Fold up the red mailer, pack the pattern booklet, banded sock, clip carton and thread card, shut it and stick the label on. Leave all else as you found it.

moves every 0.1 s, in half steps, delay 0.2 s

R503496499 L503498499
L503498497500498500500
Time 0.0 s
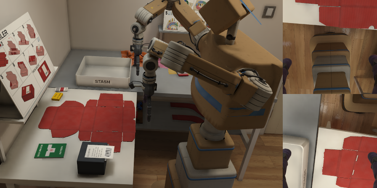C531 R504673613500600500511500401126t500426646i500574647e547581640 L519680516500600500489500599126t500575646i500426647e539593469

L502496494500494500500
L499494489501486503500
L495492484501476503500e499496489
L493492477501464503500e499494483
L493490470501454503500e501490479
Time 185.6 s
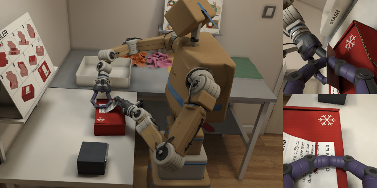C531 R461704546502563423400496495000t500492628i500504629e496653641 L482693549446521582542590505000t500504645i500492646e539679438

Lt500504500i500495500
Lt500511500i500491500
Lt500512500i500494500
Lt500511501i500497501
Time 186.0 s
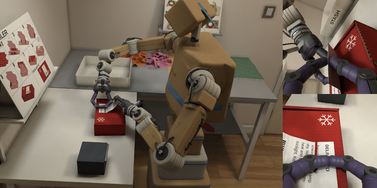C531 R461704546501564423400496495000t500493628i500504629e496653641 L482693549446521582542591505003t500508645i500489646e538679438

L502498501t500508501
L509498499
L518498497
L523498495t500500501
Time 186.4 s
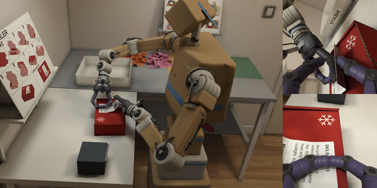C531 R461704546501564423400495495000t500493628i500503629e496653641 L482693549446521582542591505021t500521646i500484647e539679438

L527496494t500497500
L535492495t500494499e513498487
R503516503 L544490495t500493498e515498486
L550490495t500493498e521500486
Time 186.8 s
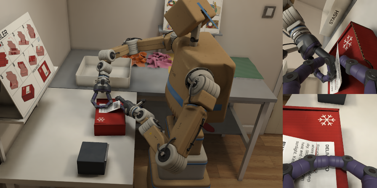C531 R461704546501564423400495495000t500493628i500503629e496653641 L485693548445521581542591505022t500523648i500484647e541680437

R505516504 L542494487
R511512504 L523484461500508500500t500499500
R522508505 L505474432500514500500
R530508506e507504517 L498468417500518500500
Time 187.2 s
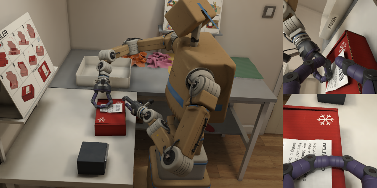C531 R461704546500564423400495496000t500493628i500504629e496653642 L494691543448521583542591504015t500516646i500484647e546677431

R538508506 L498468415500520500500
R540508507 L498468415500520500500
R540508505t500512492 L497470419500518500500
R540508507 L496472429500516500500
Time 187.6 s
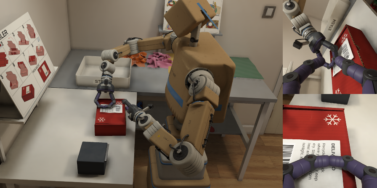C531 R466704546500564423400495496000t500494628i500504629e497654645 L494685528457521588542591499016t500517646i500484647e550662420

R542508507 L497476440500514500500t500506500i500494500
R544510508 L498480455500510500500t500518500i500482500
R544510506 L498486468500508500500t500524500i500475500
R542508507 L499490483
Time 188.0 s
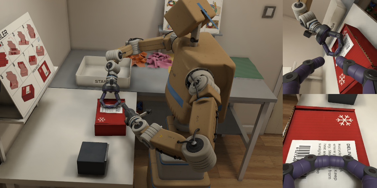C531 R474704547500564423400495496000t500494628i500504629e500656649 L493680513467521592542590494027t500523646i500479647e558647413

R540508507
R536508506
R534508505
R530506506
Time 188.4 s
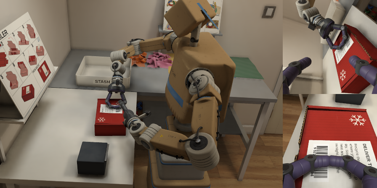C531 R481704548500564423400495496000t500494628i500504629e502658652 L493679510469521593542590493065t500541646i500459647e559646413

R522506505
R505506504
R487506500
R467506498
